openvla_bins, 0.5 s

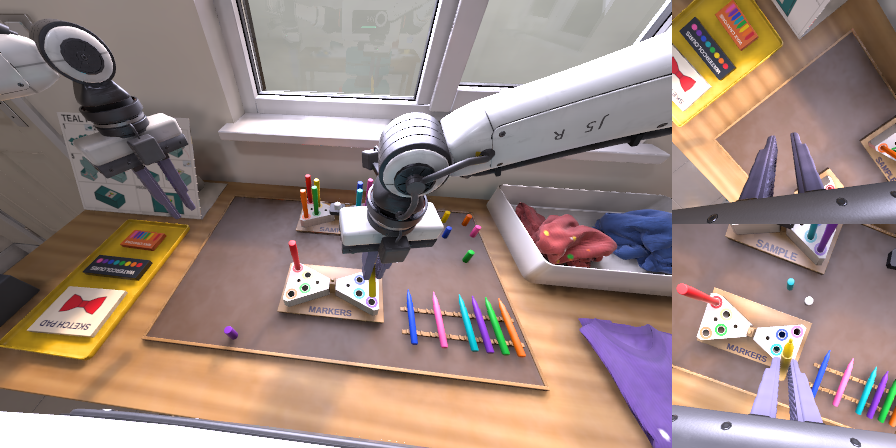R 69 89 422, -1 59 80, 100 -7 7, 12. L -322 -34 465, 0 69 73, 58 -59 56, 21. Base. Camera 528, 0 -68 -73

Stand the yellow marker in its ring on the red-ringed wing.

77 117 140 195 111 124 1 127 128 128 129 128 127 41 128 128 128
